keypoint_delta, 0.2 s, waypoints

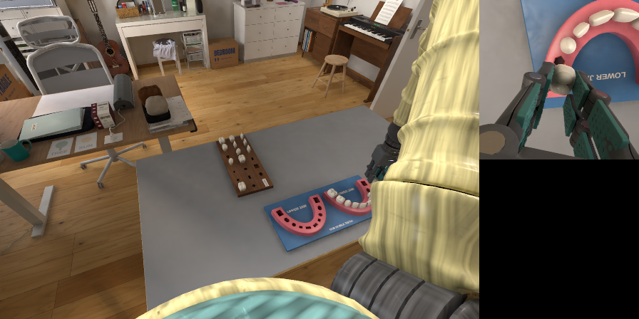R 541 692 595, 0 100 0, -100 0 3, 23. Base. Head -30 45. Camera 811, 0 71 71, 100 0 0

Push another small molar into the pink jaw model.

R505524502476501500523501498 B500500500 E499500
